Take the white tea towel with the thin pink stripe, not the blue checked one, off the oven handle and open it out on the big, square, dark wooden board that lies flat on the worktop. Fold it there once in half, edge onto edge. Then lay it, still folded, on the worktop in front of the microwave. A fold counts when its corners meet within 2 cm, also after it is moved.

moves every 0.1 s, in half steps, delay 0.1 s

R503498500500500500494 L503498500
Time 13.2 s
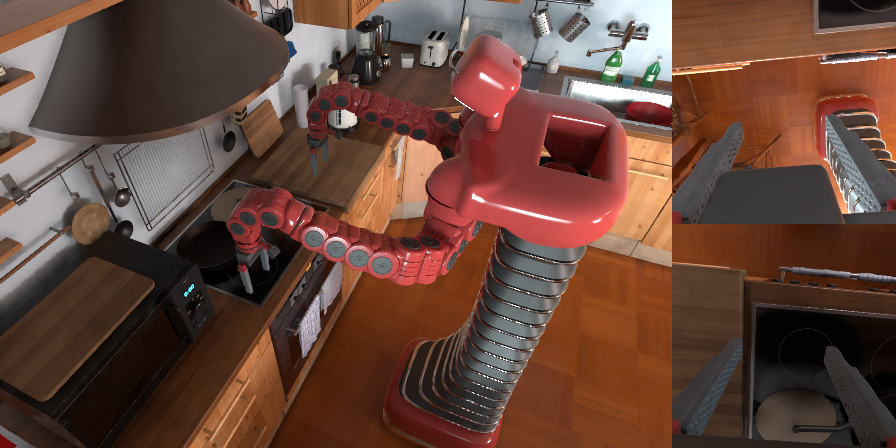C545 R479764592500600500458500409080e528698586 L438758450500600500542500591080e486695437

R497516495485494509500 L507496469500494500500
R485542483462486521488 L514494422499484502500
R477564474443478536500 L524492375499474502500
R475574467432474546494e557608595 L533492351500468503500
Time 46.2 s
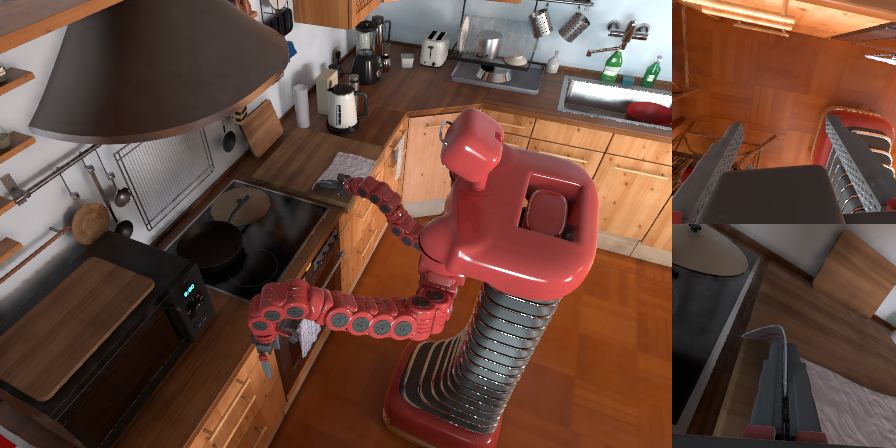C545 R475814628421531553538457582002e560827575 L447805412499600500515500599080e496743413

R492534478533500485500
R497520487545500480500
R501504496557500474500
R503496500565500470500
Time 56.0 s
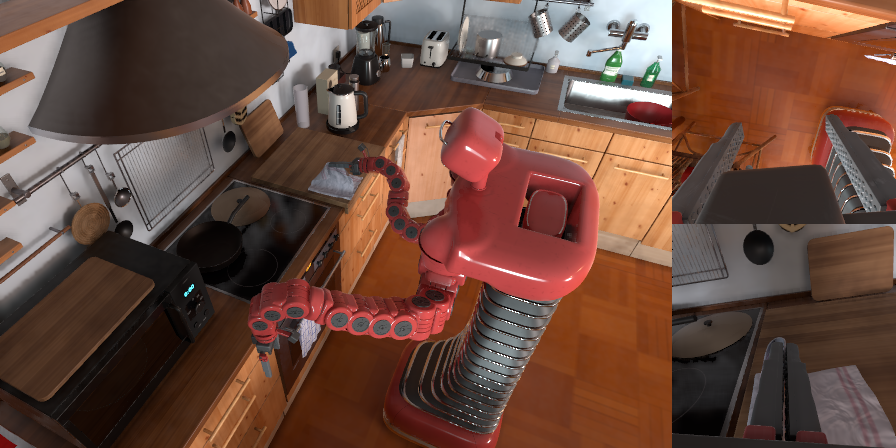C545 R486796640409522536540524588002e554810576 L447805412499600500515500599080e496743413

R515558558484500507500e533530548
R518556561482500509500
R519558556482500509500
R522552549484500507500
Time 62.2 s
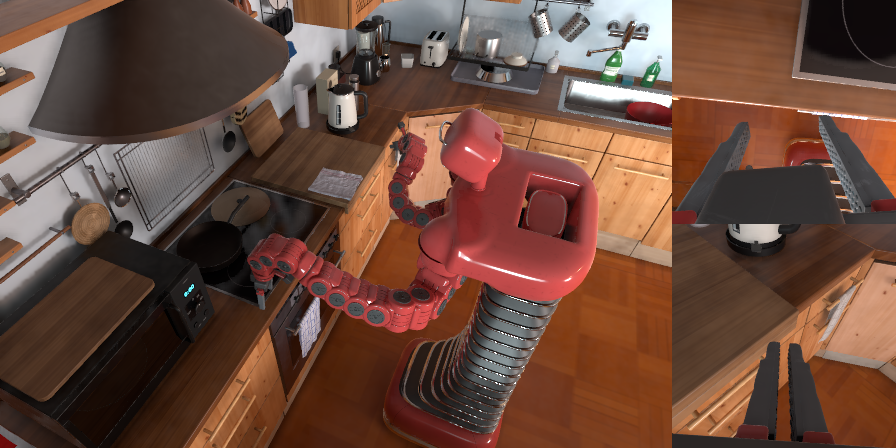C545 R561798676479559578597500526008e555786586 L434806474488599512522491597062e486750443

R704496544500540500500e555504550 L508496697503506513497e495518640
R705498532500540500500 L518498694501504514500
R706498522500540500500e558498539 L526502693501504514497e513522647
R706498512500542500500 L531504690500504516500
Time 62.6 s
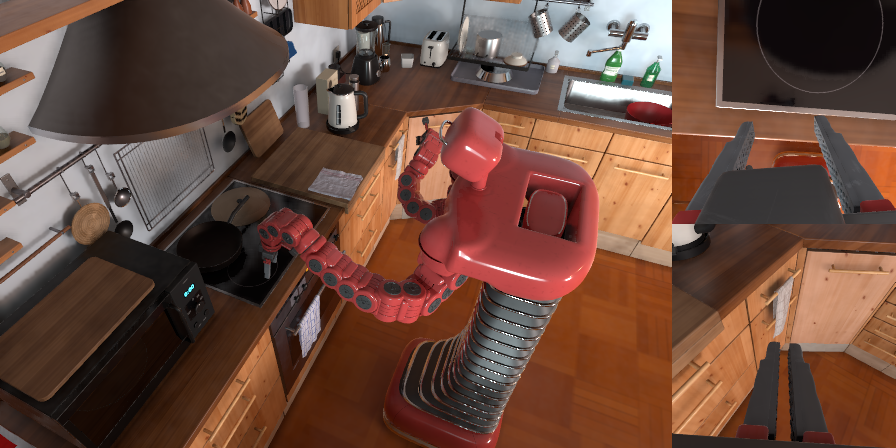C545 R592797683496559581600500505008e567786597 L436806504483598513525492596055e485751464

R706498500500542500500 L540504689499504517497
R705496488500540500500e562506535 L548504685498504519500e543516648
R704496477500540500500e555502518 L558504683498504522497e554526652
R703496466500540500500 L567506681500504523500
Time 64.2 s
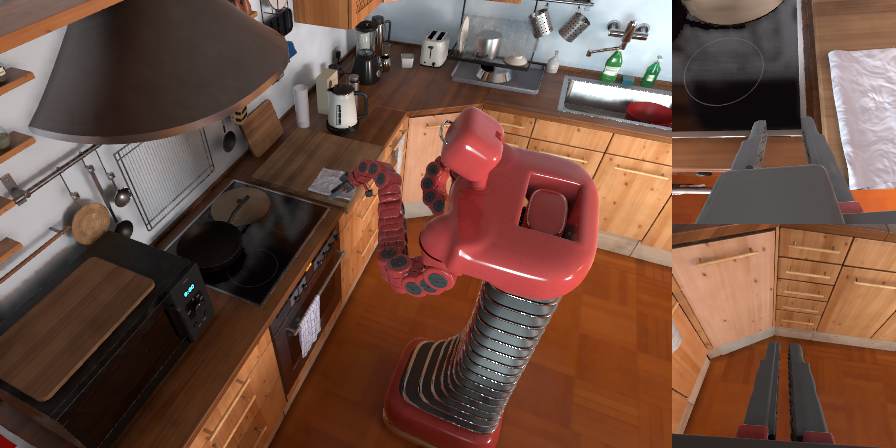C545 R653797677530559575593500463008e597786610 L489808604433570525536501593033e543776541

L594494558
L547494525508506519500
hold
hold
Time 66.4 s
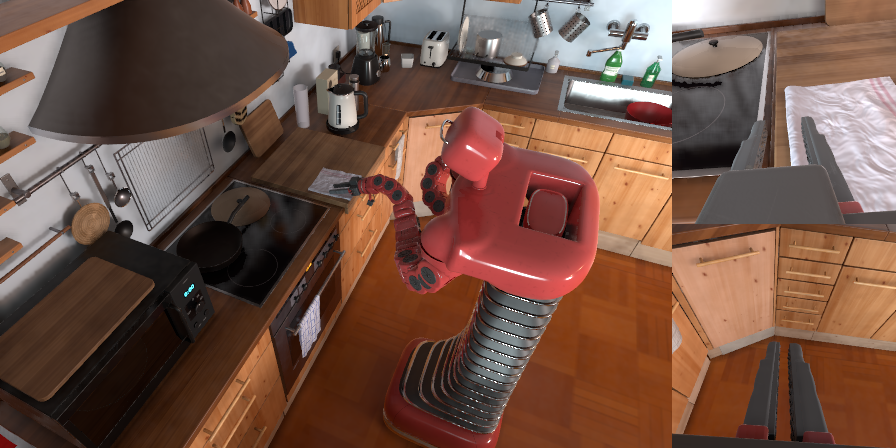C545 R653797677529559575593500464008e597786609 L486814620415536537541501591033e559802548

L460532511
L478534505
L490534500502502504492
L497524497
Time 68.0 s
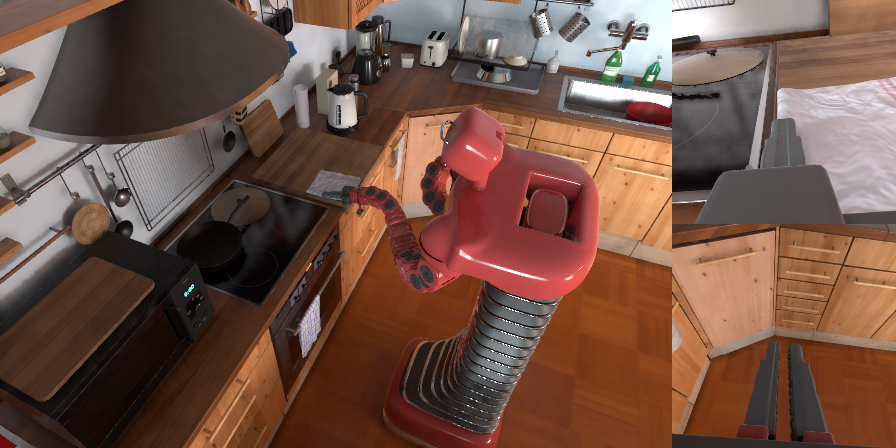C545 R653797677529559575593500464008e597786609 L477823622412526540541501591000e554811548

L536446493494510488500
L567444490488518477522
L591444486482524468500
L606448483478528464512
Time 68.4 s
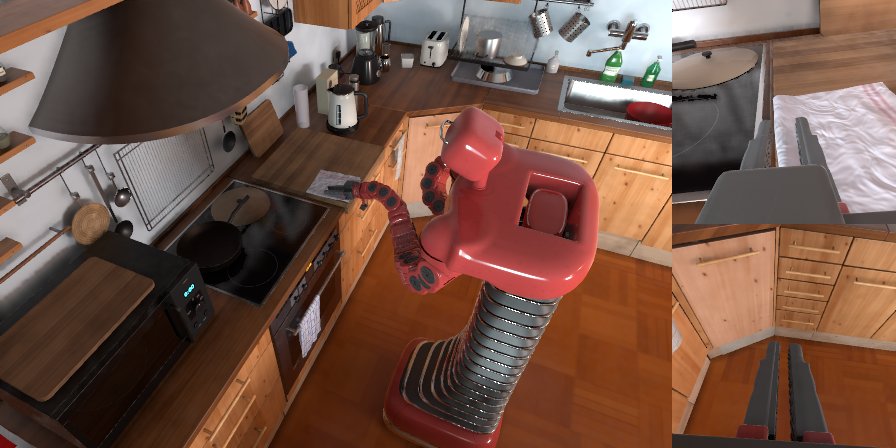C545 R653797677530559575593500463008e597786609 L483816621416533543546501589022e557807547

L613446484477530461500e542416490
L613450484476530463500e537420499
L587460488484522472500e527444504
hold
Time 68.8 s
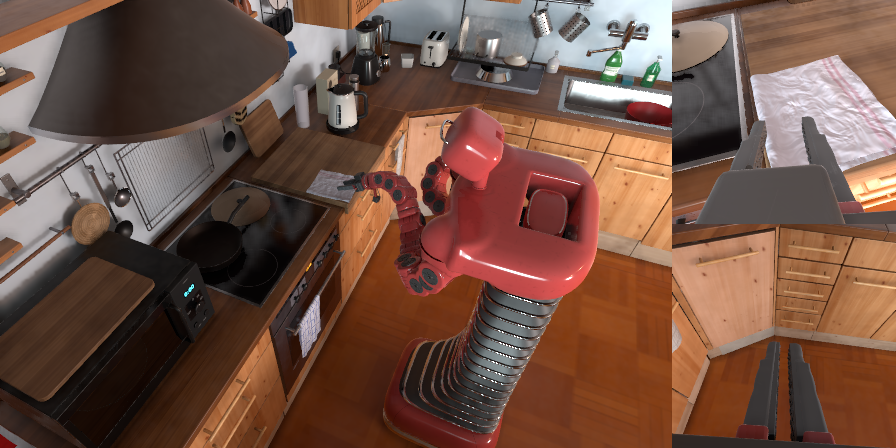C545 R653797677530559575593500463008e597786610 L500808619432554550559500581034e564795544

hold
L510498498497502497500
hold
hold
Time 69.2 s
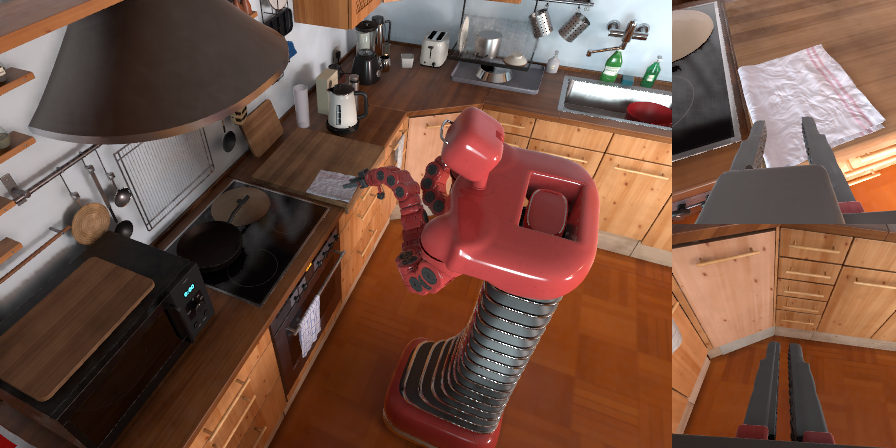C545 R653797677529559575593500464008e597786609 L504807619437558551562500578034e566791545

L470510502508492509497
L439524505516484518494
L413536509524476524500
L403540509526474529497
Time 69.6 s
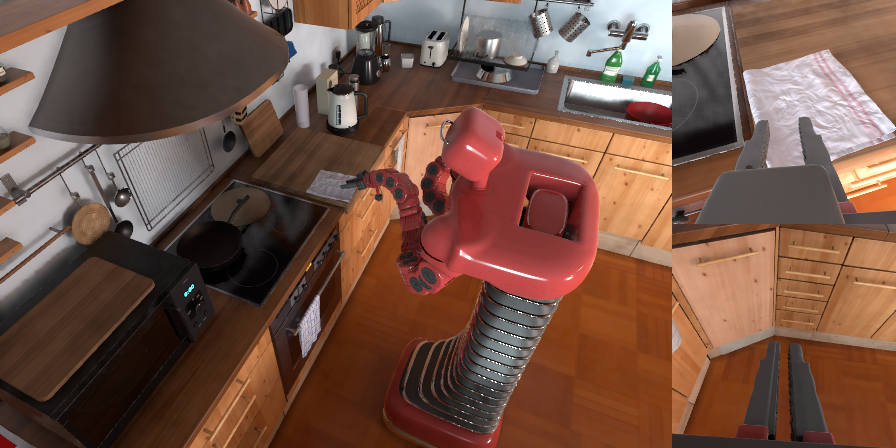C545 R653797677529559575593500463008e597786609 L499809619432553550559499581028e565794545

L401540508527474530500
L404538507527474530500
L418536506524478527500
L438538504519484521500
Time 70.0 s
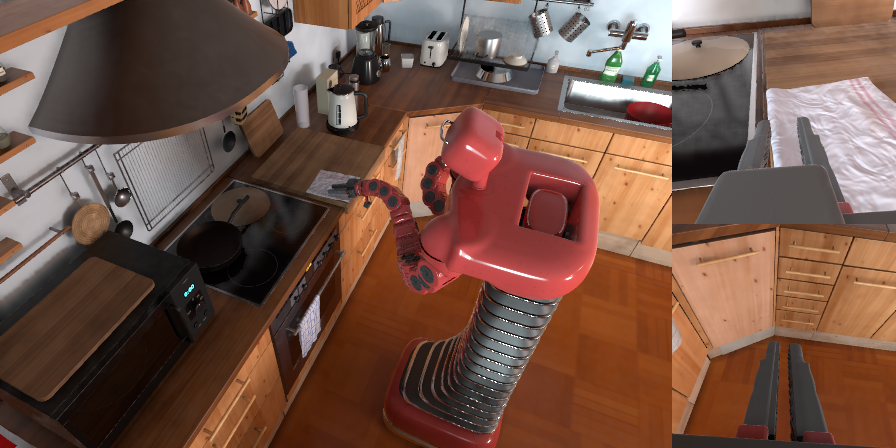C545 R653797677529559575593500464008e597786609 L484816621418536545546496588025e559806546

L460538501
L481540498508496506500
L493526497
hold
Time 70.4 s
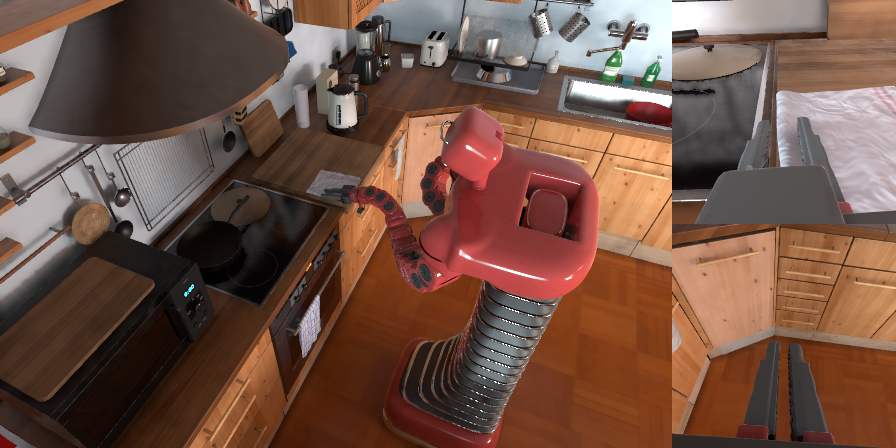C545 R653797677529559575593500464008e597786610 L478822622413527542542493591025e555812547

L501504498
hold
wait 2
L501502498
L501504498
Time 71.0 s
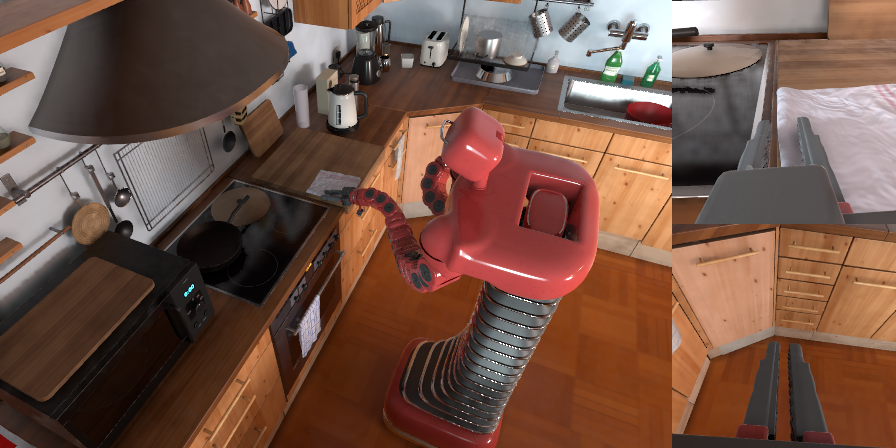C545 R653797677529559575593500464008e597786609 L478823622413526542542493591025e555814547

hold
L501504498498500499493
hold
L502504501498500499487
hold
L502504501498500499495
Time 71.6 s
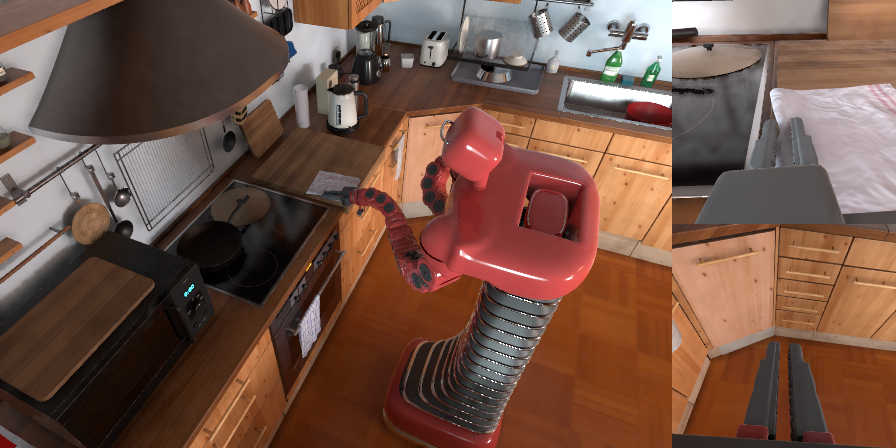C545 R653797677529559575593500463008e597786609 L478823622413525542542493591012e555814547

hold
L503504500498500499495
L502504501
L503504503
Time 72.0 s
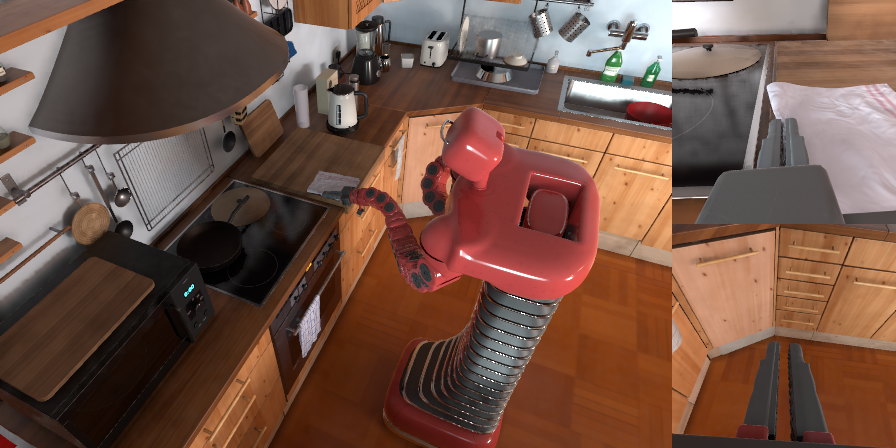C545 R653797677529559575593500464008e597786609 L478823622413525542542493591002e555813547

hold
hold
hold
hold
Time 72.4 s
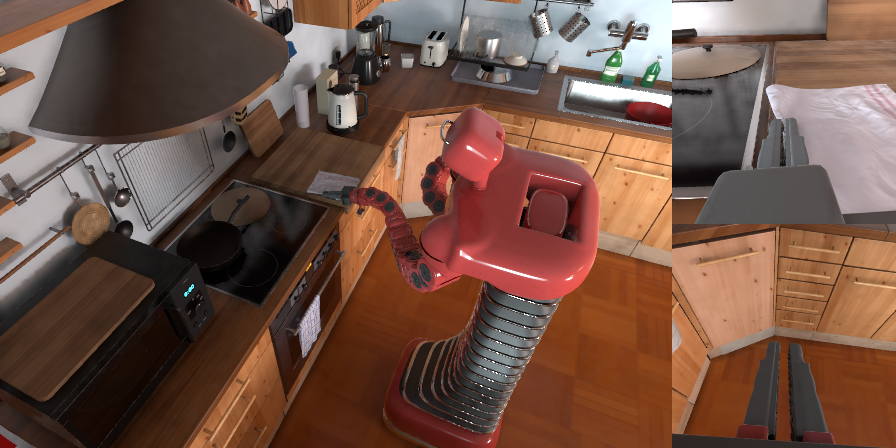C545 R653797677529559575593500464008e597786609 L478823623413525542542493591002e555813547

L492504475492500501500
L481504451485500503500
L465512423485498503500
L454522404489494501500
L444530391494492501500
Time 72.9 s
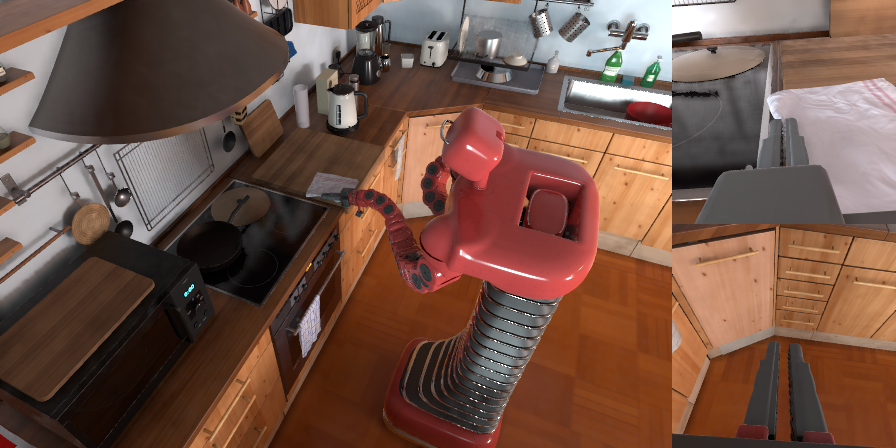C545 R653797677529559575593500463008e597786610 L476823618413526542543498590002e555816544

L442526384499492502500
L441516370499492502500
L435508358499492502500
L431502349499492502500
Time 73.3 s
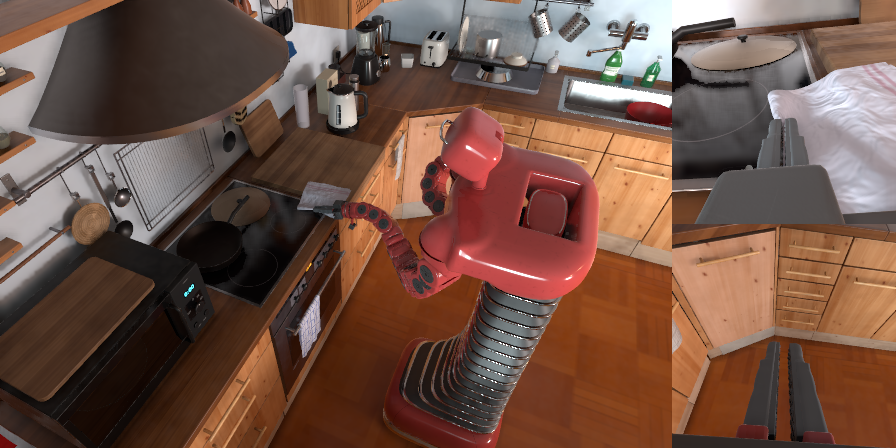C545 R653797677529559575593500464008e597786610 L467828601412527538539500592002e554824535

L428498344e491526431
L428498341502492501500
L426494340502492501500
L427498338
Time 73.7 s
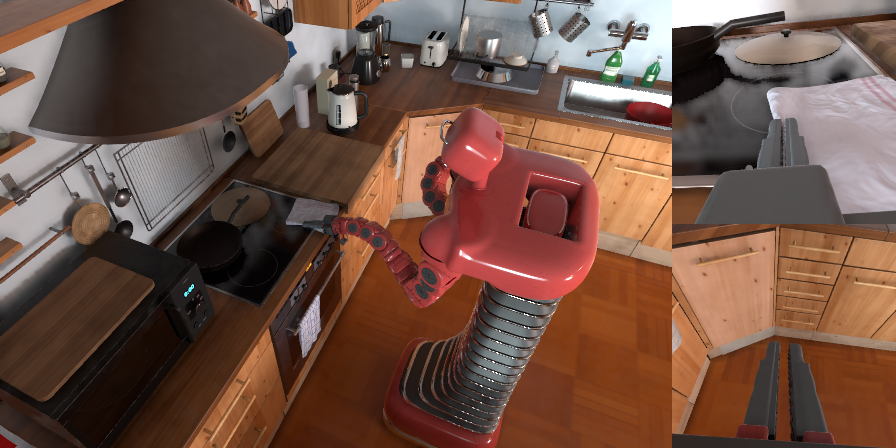C545 R653797677529559575593500464008e597786610 L457828578411527535537500593002e553828523

L427494338
L430496335499496502500
L430494335
L432496337
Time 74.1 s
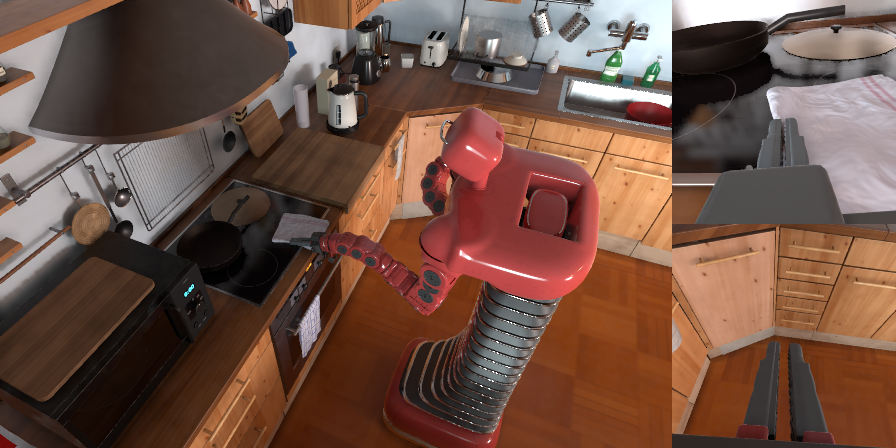C545 R653797677529559575593500464008e597786610 L445829554410527533535500594002e547832512

L433498338
L432494339
L433496341
L435500339
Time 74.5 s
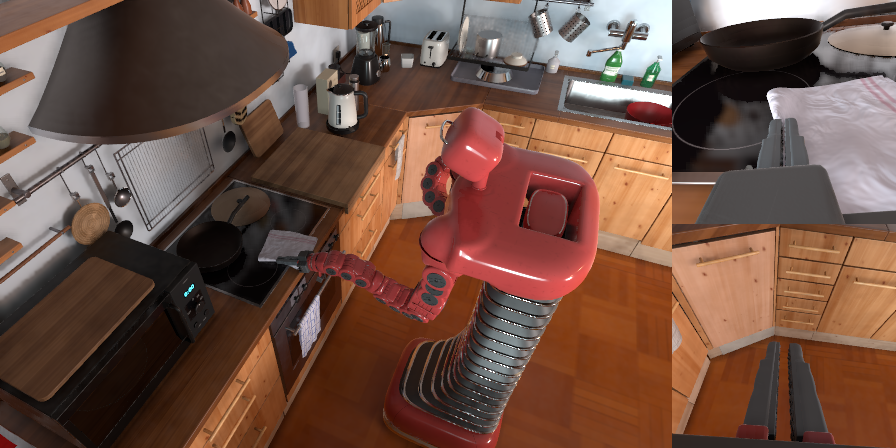C545 R653797677529559575593500464008e597786610 L434828528409527532534500594002e537836496

L435498339
L434496336
L433498338
L433498338
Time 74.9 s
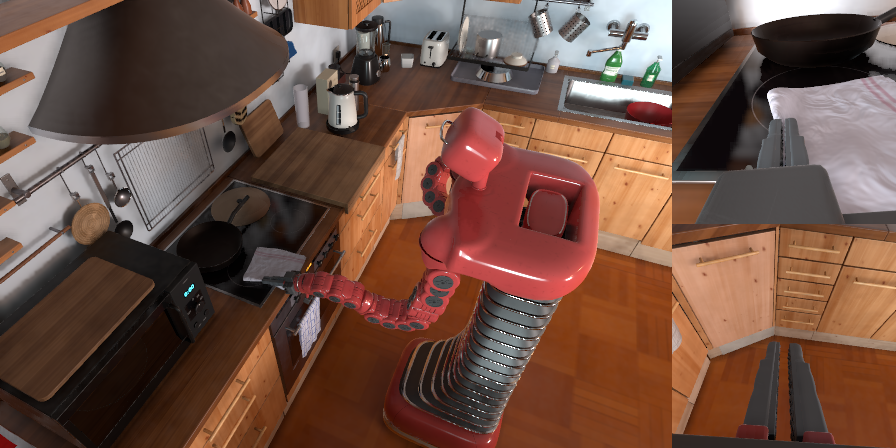C545 R653797677529559575593500463008e597786610 L423828504409527532534501594002e526838477

L433498335500498500500
L433496335
L434498336
L432498342
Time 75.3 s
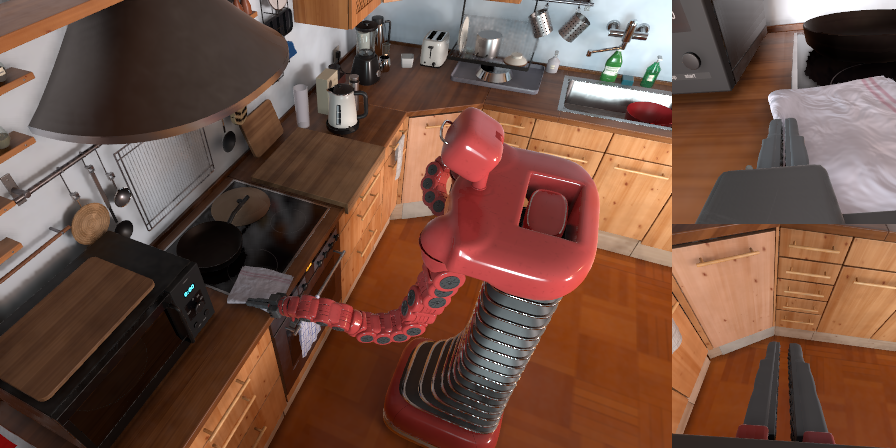C545 R653797677529559575593500464008e597786610 L412828480409527532534501594002e517836457

L430496351
L428498357500496500500
L429498362
L433498366
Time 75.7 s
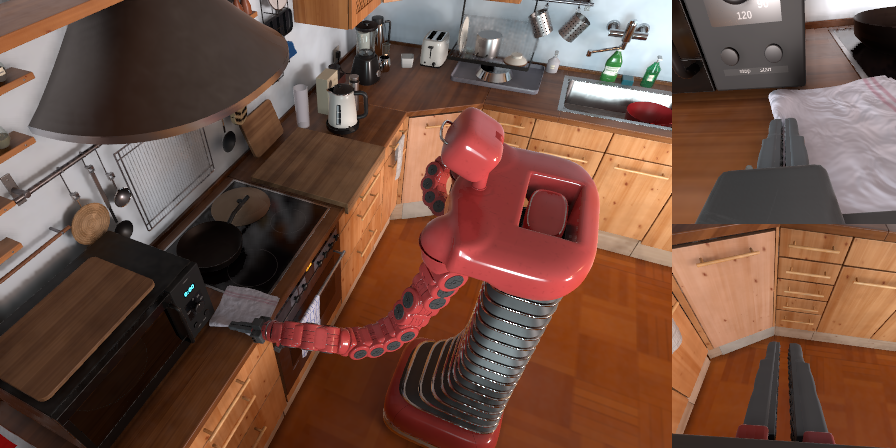C545 R653797676529559575593500464008e597786610 L401829456409527532533500594002e508831440

L438498373
L443498379
L450500390
L456500405
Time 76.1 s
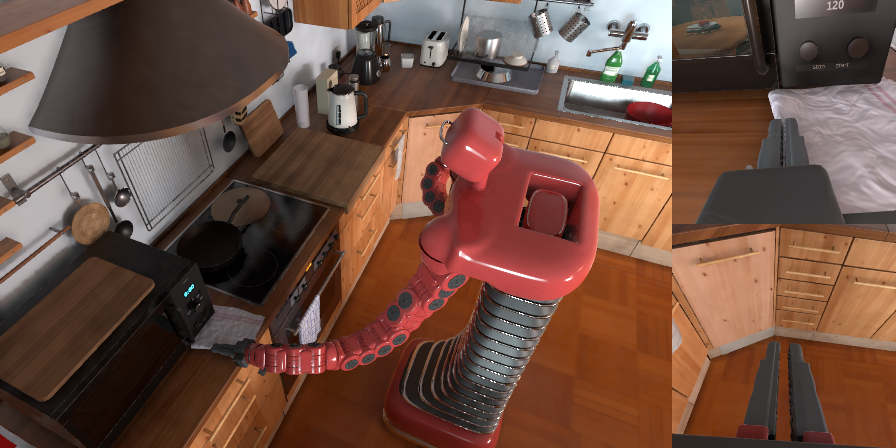C545 R653797676529559575593500464008e597786610 L391829435409527531533500595002e500823427

L465500423
L476502450
hold
hold
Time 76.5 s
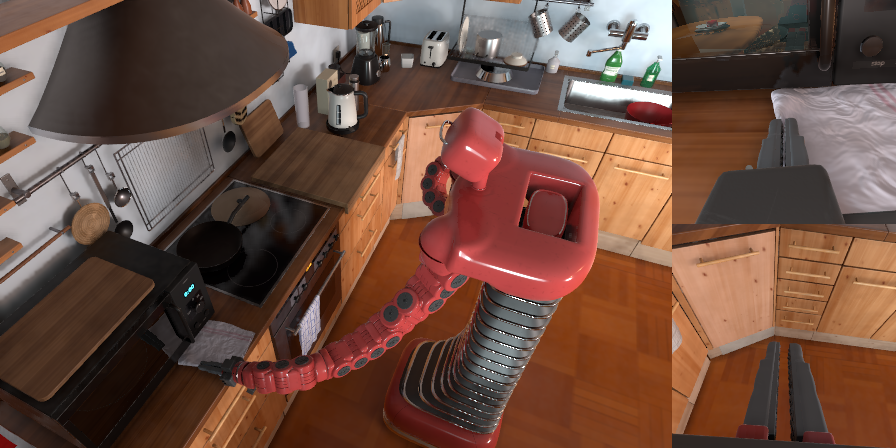C545 R653797676530559575593500464008e597786610 L384829421409527531532500595002e494815418

hold
hold
hold
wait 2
L503498503
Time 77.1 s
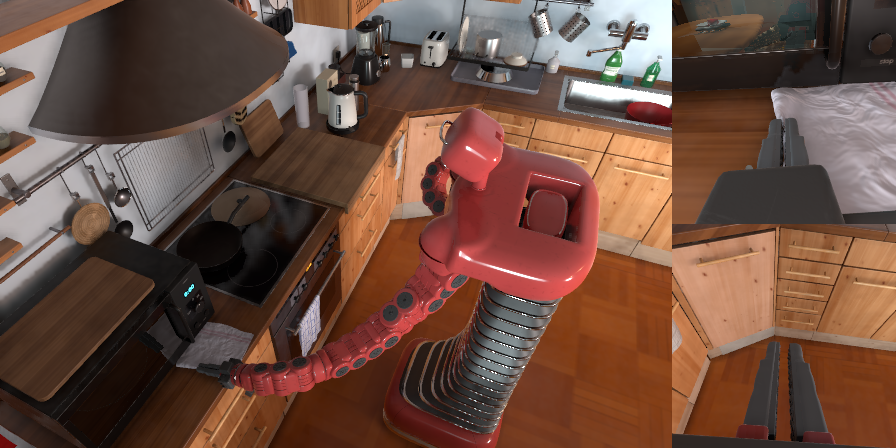C545 R653797676530559575593500464008e597786610 L384829421409527531532500595002e493813417

L503498503
hold
hold
L502498501
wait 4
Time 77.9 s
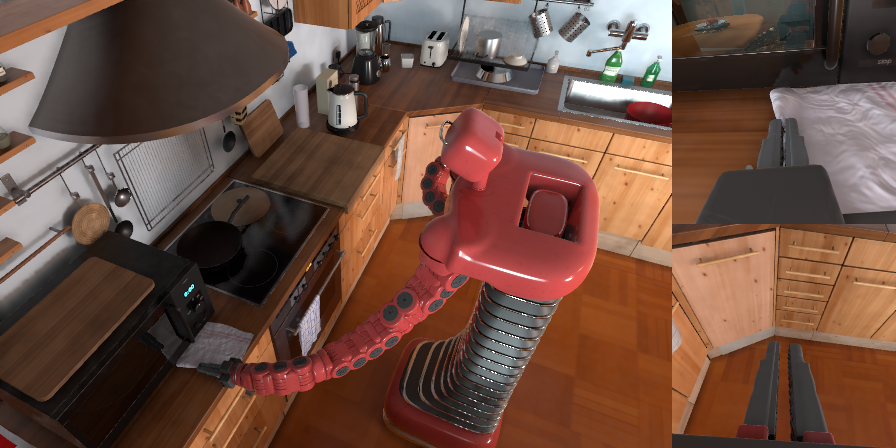C545 R653797676530559575593500463008e597786610 L384829421409527531532500595002e493814417

hold
L503496500500500500526
hold
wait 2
L501498498
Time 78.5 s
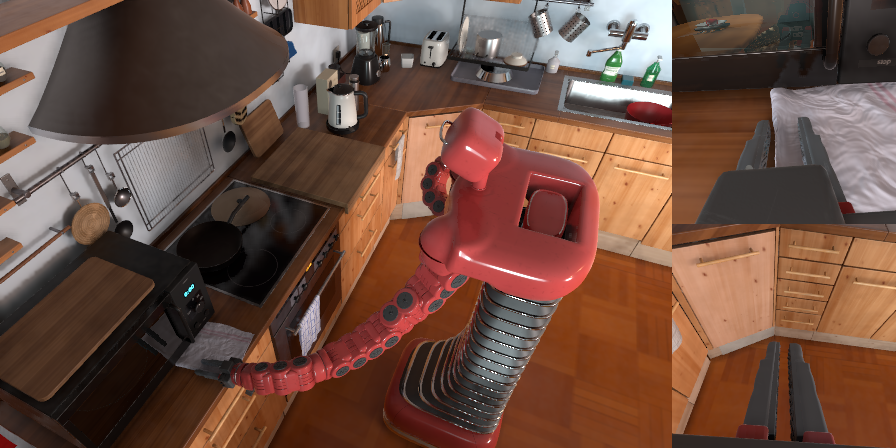C545 R653797676530559575593500463008e597786610 L384829421409527531532500595028e493814417

hold
L501490498
L503470500
L510450500
L535438505498500493500
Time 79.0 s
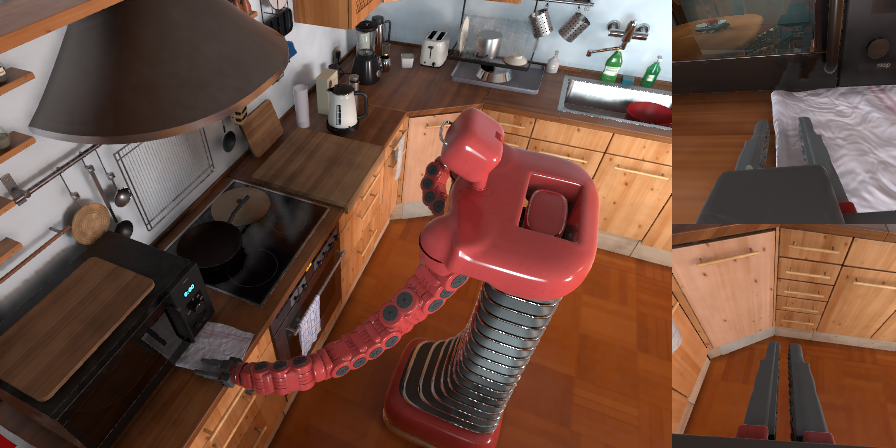C545 R653797676530559575593500463008e597786610 L384827421409527531532500595028e493814417

L565438506495500483500
L594442511492500475500
L615452513490500468500
L627454515489500466500
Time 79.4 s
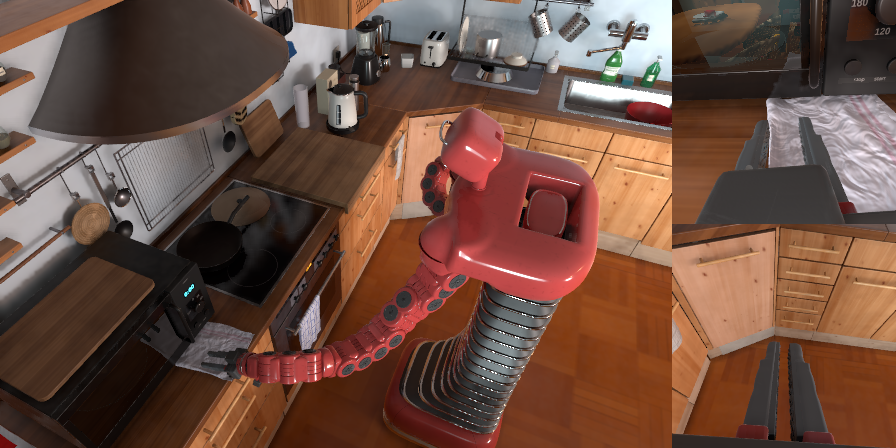C545 R653797676530559575593500464008e597786610 L394818422411536530532500595028e497812417

L633456517489500466500
L634458516491500464500
L634454513489500466500
L635452511491502464500e533430460
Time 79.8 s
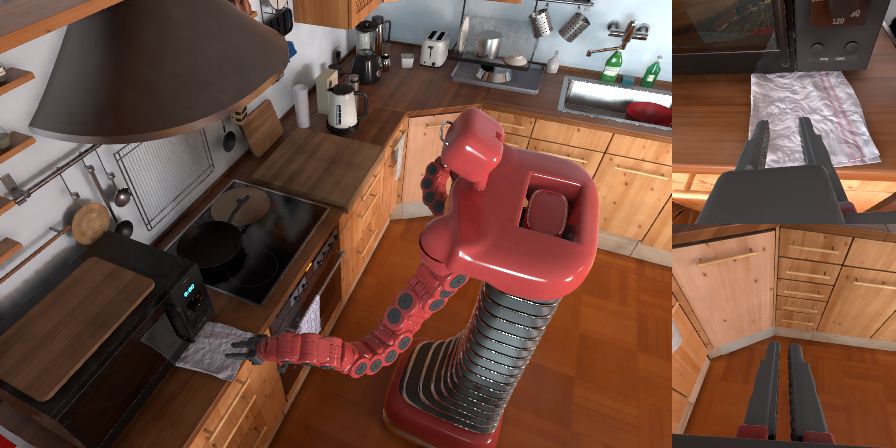C545 R653797676530559575593500463008e597786610 L413811425419552526531500595028e505808414

L623458510491502467500e532424454
L587470506493502474500
L550484505
hold
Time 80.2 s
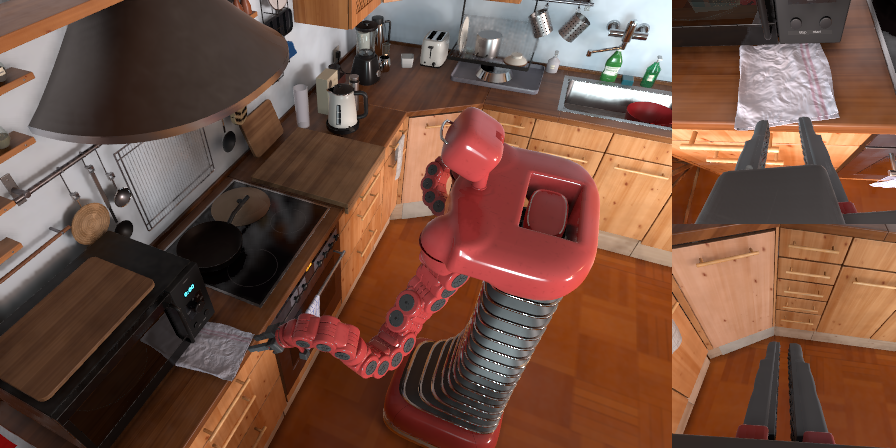C545 R653797676530559575593500463008e597786610 L430805427428565523531501595028e511799408

hold
hold
L504498498
R503498500
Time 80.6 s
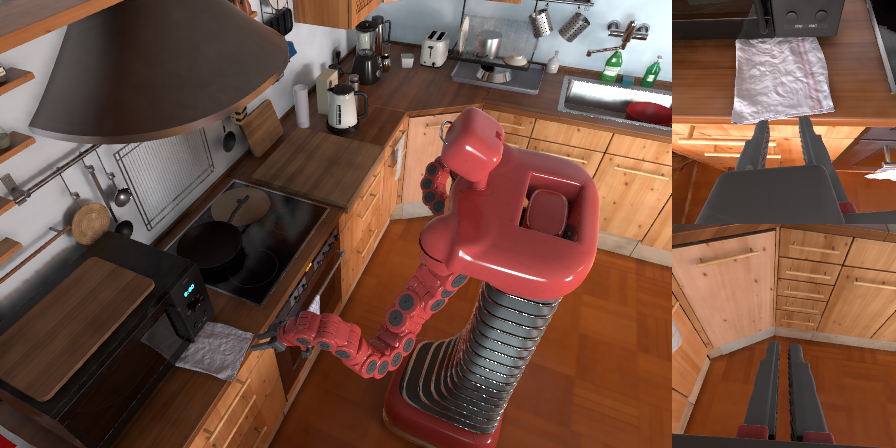C545 R653797676529559575593500464008e597786609 L432805427430567524532500595028e511796407

hold
hold
hold
hold
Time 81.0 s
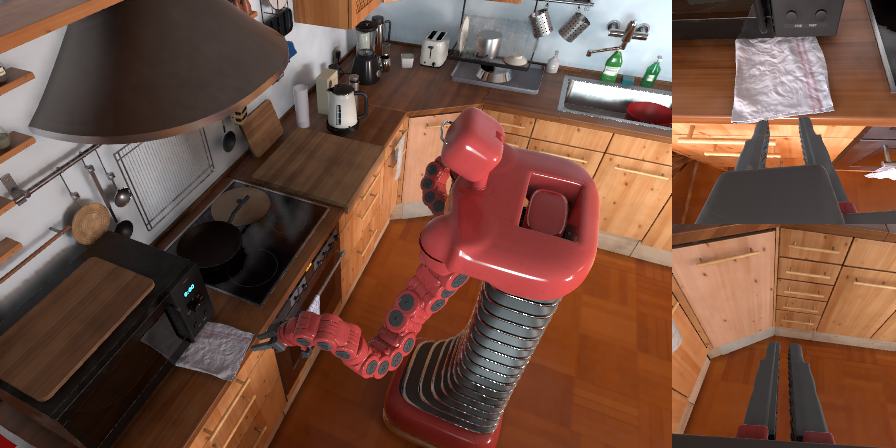C545 R653797676530559575593500464008e597786610 L432805427430567524532500595028e511796407

hold
hold
hold
hold
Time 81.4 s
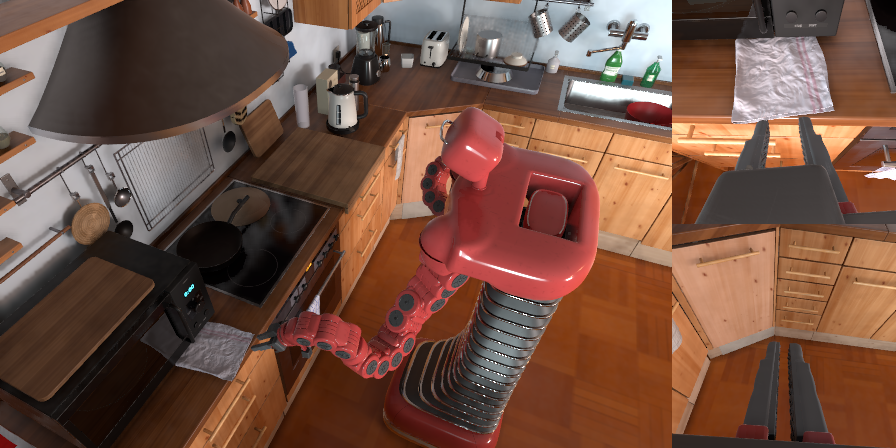C545 R653797676530559575593500463008e597786610 L432805427430567524532500595028e511796407

done
